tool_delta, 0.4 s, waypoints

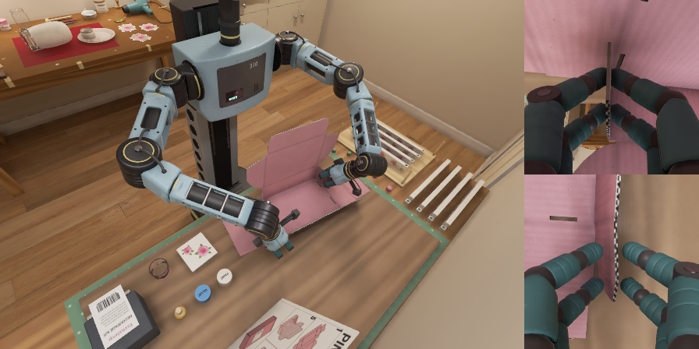R 91 718 333, 27 94 20, 55 2 -83, 15, tips 18 -15 131, 19 17 131, -19 16 131, -19 -16 131. L 277 728 596, -35 83 43, -77 1 -63, 0, tips 18 4 130, 19 -8 131, -19 -8 130, -19 4 129. Base. Camera 782, 5 77 64, 100 -6 0

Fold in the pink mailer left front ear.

R514461501476496571488t500507498i500491497m500491497r500510497 L502500503500501499500t501474482i500539468m500539470r500466470 B500500500
